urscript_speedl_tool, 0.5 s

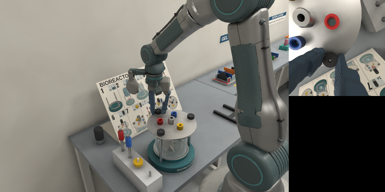R 22 513 775, -1 100 -1, -99 -1 15, 26. Base. Camera 698, -2 49 87, 100 4 0

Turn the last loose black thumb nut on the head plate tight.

speedl(in_tool([-0.024, -0.015, 0.000, 0.01, 0.02, 2.20]), a=5)
rq_move(255)
set_base([0.000, 0.000, 0.000])
